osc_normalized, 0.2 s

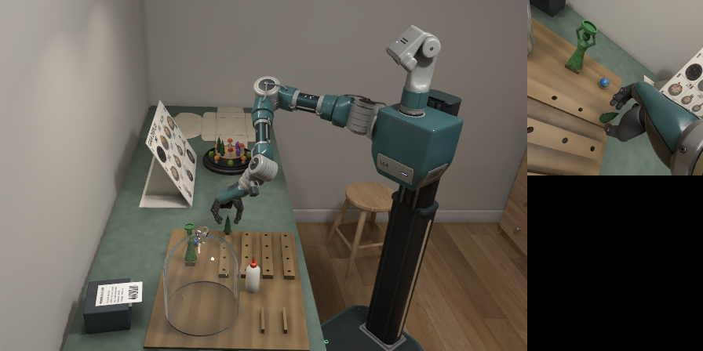R 498 -307 85, -1 0 -100, 73 -68 0, 37, tips 15 21 124, 24 73 126, 6 73 125, -10 40 66, -21 39 59. Base. Camera 1236 729 965, -56 -67 -49, -78 62 6

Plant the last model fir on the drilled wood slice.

[-0.002, 0.004, -0.001, 0.005, 0.001, -0.001, 0.22, 0.000, 0.000, 0.000, 0.000, 0.000, 0.000, 0.000, 0.000, 0.000, 0.000, 0.000, 0.000, 0.000, 0.000, 0.000, 0.000, 0.000, 0.000]
